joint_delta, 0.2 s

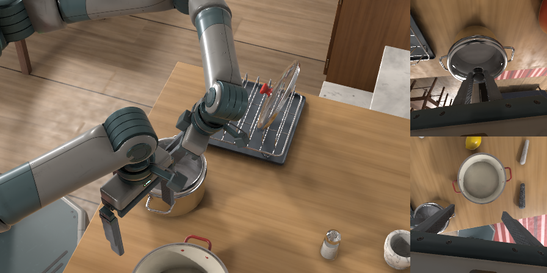R joints 102 3 -80 64 -83 105 -117, 660 60 271, 0 0 -100, 0 -100 0, 128. L joints 101 47 -104 92 125 -96 69, 524 279 140, -45 -21 -87, 42 -91 0, 29. Torso joints 580. Camera 1128 -331 1267, -40 49 -78, 77 63 0

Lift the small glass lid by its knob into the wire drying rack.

R501500500500500501501500 L551523513533497488531471
